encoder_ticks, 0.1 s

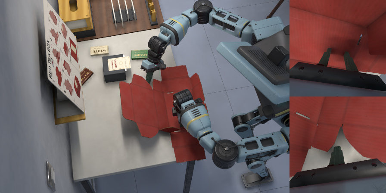R joints 117 53 -84 89 -85 59 -88, 637 -259 835, 33 41 -85, 77 41 50, 0. L joints 123 9 -92 84 89 -88 73, 518 -18 815, 1 0 -100, 5 100 0, 42. Torso joints 304. Base. Camera 766 784 2468, -5 -51 -86, -98 18 -5
3375,2653,1089,3066,1079,2723,1051,0,3447,2145,1005,3009,3062,1045,2876,42,304,0,0,2048

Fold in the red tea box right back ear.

3379,2710,1091,3179,1054,2725,1118,0,3437,2144,997,3007,3056,1053,2876,42,303,0,0,2048
